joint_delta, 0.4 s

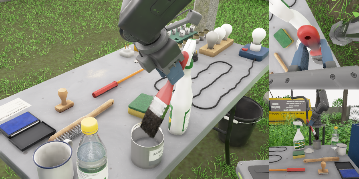R joints -52 18 121 -34 61 139, 307 181 243, 23 -49 -84, -90 -43 0, 28. Camera -252 322 544, 85 -9 -52, -9 -100 3

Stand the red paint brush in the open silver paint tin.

R493572515472430563473
